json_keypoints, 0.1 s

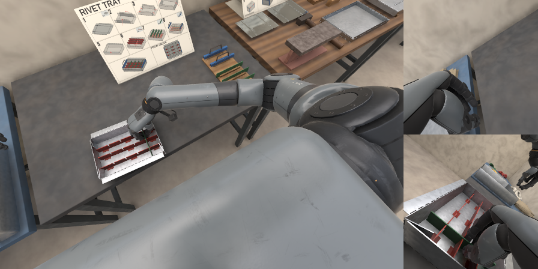R 465 23 827, -1 11 -99, -1 99 11, 1, tips 17 38 123, 24 56 124, 6 55 125, -14 43 56. L 597 414 949, 0 0 -100, -96 -28 0, 12, tips 16 -32 123, 25 -61 125, 6 -61 125, -13 -40 67. Base. Camera 102 -30 1460, 36 -21 -91, -50 -87 0
{"right": {"points": [466.7, 9.7, 946.1, 465.1, 12.3, 825.7, 465.0, 32.9, 827.9], "thumb": [16.5, 38.1, 123.1], "index": [24.3, 56.0, 124.4], "middle": [5.6, 54.6, 124.7], "ring": [-13.6, 43.1, 56.1]}, "left": {"points": [597.4, 414.0, 1069.2, 581.4, 409.3, 949.3, 612.5, 418.5, 949.1], "thumb": [16.4, -32.0, 123.5], "index": [24.8, -61.0, 124.9], "middle": [5.6, -60.8, 124.6], "ring": [-13.1, -40.1, 66.7]}, "base": [0.0, 0.0, 0.000]}

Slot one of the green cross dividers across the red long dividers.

{"right": {"points": [466.8, 9.8, 946.8, 465.1, 6.8, 825.8, 464.9, 38.5, 829.2], "thumb": [16.5, 32.1, 123.1], "index": [25.3, 62.4, 124.4], "middle": [5.6, 61.6, 124.7], "ring": [-13.6, 42.1, 59.6]}, "left": {"points": [597.5, 414.0, 1069.3, 581.6, 409.4, 949.3, 612.6, 418.6, 949.2], "thumb": [16.5, -32.1, 123.5], "index": [24.5, -61.0, 124.9], "middle": [5.6, -60.6, 124.3], "ring": [-13.3, -40.2, 66.0]}}
